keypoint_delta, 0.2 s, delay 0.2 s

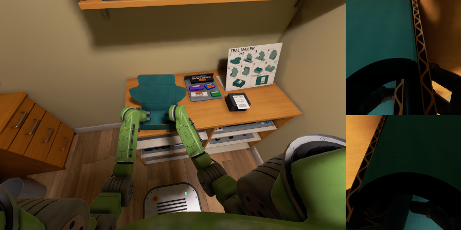R 20 702 480, -2 85 53, -100 0 -3, 26, tips 18 -20 130, 18 22 130, -18 16 130, -18 -19 130. L -200 705 476, 0 83 56, -100 0 -1, 5, tips 19 13 129, 18 -8 127, -18 -8 127, -18 13 128. Base. Camera 1484, 0 82 57, 100 0 0

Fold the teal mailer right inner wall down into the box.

R501501501474500499525500500t500515492i500479489m500478486r500524485 L502511500506502495496502495t500487492i500514490m500518488r500477488 B500500500
